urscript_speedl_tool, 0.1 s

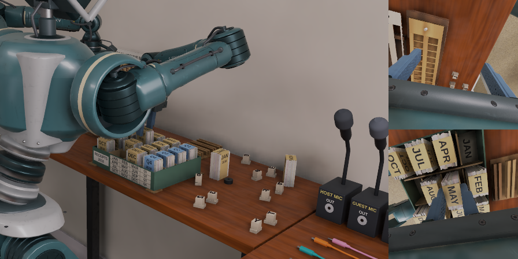R -122 469 1442, -11 99 8, 67 1 74, 26. L -319 391 1634, -1 100 0, -67 -1 -74, 110. Base. Camera 1377, 2 30 95, 100 -5 0

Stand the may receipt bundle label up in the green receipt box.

speedl(in_tool([-0.009, 0.003, 0.066, 0.00, 0.00, 0.00]), a=5) # right
rq_move(217) # right
speedl(in_tool([0.000, 0.000, 0.000, 0.00, 0.00, 0.00]), a=5) # left
rq_move(0) # left
set_base([0.000, 0.000, 0.00])
